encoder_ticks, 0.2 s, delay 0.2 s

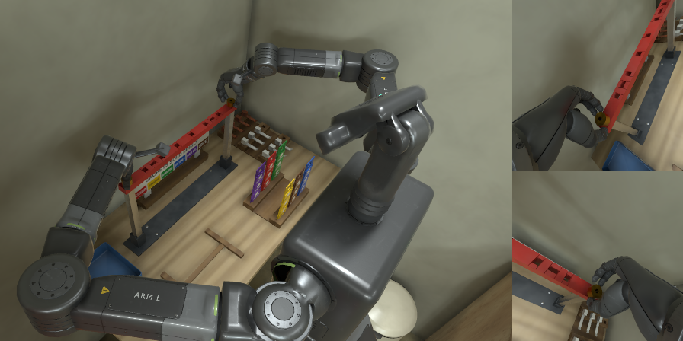R joints 96 63 -99 97 68 -58 43, 543 -352 314, -1 -1 -100, 100 -4 -1, 30, tips 16 24 124, 24 70 125, 6 69 125, -10 42 60, -22 39 55. L joints 93 36 -95 96 72 -55 34, 540 81 315, 0 1 -100, -84 54 0, 31, tips 15 -24 124, 24 -69 125, 6 -70 125, -10 -41 63, -22 -40 56. Torso joints 373. Base. Camera -45 472 1127, 32 -59 -74, -80 -59 11
3146,2769,923,3148,2821,1386,2536,30,16,24,124,24,70,125,6,69,125,-10,42,60,-22,39,55,3109,2458,970,3136,2872,1424,2432,31,15,-24,124,24,-69,125,6,-70,125,-10,-41,63,-22,-40,56,373,0,0,2048

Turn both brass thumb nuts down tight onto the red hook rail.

3088,2768,999,2993,3208,1433,1828,30,15,24,124,24,70,125,7,69,125,-10,42,63,-21,38,57,3120,2368,959,3162,2686,1161,2967,31,15,-24,124,24,-70,125,6,-70,126,-10,-40,66,-22,-40,58,372,0,0,2048
